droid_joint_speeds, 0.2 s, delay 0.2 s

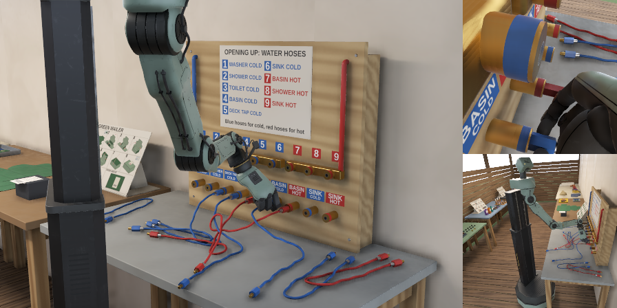R joints -58 30 60 -30 -87 135, 512 479 99, 27 39 -88, 40 -87 -27, 6, tips 19 37 128, 25 71 131, 9 54 76, -14 52 67. Torso joints 780. Base. Camera -116 -1353 683, 26 94 -20, 96 -27 -1

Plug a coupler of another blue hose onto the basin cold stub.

[-0.03, -0.11, 0.25, -0.02, -0.14, -0.02, 0.81, 0.012, -0.042, 0.005, -0.009, 0.054, 0.000, -0.002, -0.003, 0.030, 0.000, -0.015, 0.030, 0.000, 0.000, 0.000, 0.00]
